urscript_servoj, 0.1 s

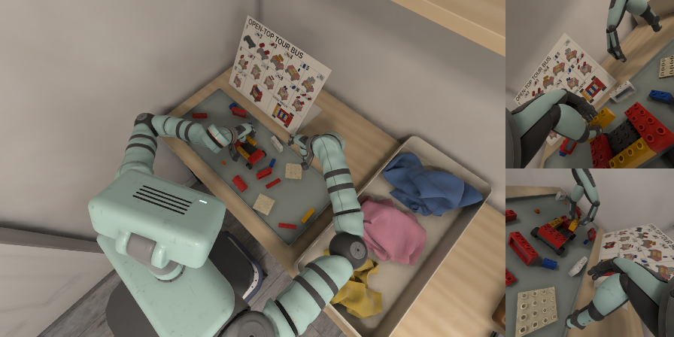R joints 93 29 -62 67 114 -72 -5, 603 53 98, 0 0 -100, 22 98 0, 74, tips 12 -4 104, 20 82 105, 6 82 105. L joints 49 65 -32 134 67 -108 103, 513 224 100, 20 2 -98, -98 -7 -20, 10, tips 13 -27 104, 20 -50 105, 6 -50 105. Torso joints 154. Base. Camera 227 -146 897, 24 31 -92, 72 -69 -4
servoj([1.6189, 0.5124, -1.0817, 1.1755, 1.9960, -1.2610, -0.0931]) # right
rq_move(22) # right
set_thumb([0.012, -0.004, 0.104]) # right
set_index([0.020, 0.082, 0.105]) # right
set_middle([0.006, 0.082, 0.105]) # right
servoj([0.8612, 1.1385, -0.5561, 2.3474, 1.1617, -1.8809, 1.7924]) # left
rq_move(222) # left
set_thumb([0.013, -0.027, 0.104]) # left
set_index([0.020, -0.050, 0.105]) # left
set_middle([0.006, -0.050, 0.105]) # left
set_torso([0.154])
set_base([0.000, 0.000, 0.0000])

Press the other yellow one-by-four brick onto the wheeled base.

servoj([1.6188, 0.5128, -1.0816, 1.1764, 1.9960, -1.2607, -0.0928]) # right
servoj([0.8359, 1.1188, -0.5616, 2.3191, 1.1012, -1.7559, 1.6629]) # left
rq_move(255) # left
set_thumb([0.014, -0.044, 0.099]) # left
set_index([0.018, -0.043, 0.103]) # left
set_middle([0.005, -0.042, 0.102]) # left
